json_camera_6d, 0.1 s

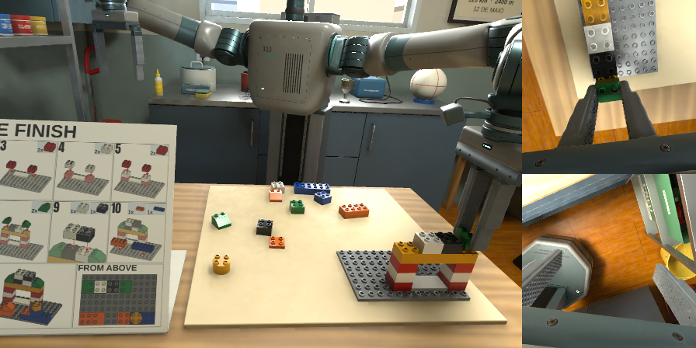R -408 -292 953, -5 92 39, -90 -22 39, 128. L 341 100 532, -5 92 39, -6 -40 92, 31. Base. Camera 399, 5 -92 -39
{"right": {"position": [-0.408, -0.292, 0.953], "rotation": [-0.439, 0.334, -0.834, -0.897, -0.216, 0.385], "gripper": 0.128}, "left": {"position": [0.341, 0.100, 0.532], "rotation": [-0.997, -0.024, -0.077, -0.061, -0.398, 0.915], "gripper": 0.031}, "base": [0.000, 0.000, 0.000]}

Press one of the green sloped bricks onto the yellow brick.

{"right": {"position": [-0.408, -0.292, 0.953], "rotation": [-0.439, 0.333, -0.835, -0.897, -0.216, 0.385], "gripper": 0.128}, "left": {"position": [0.337, 0.103, 0.532], "rotation": [-0.997, -0.024, -0.077, -0.061, -0.398, 0.915], "gripper": 0.018}, "base": [0.000, 0.000, 0.000]}
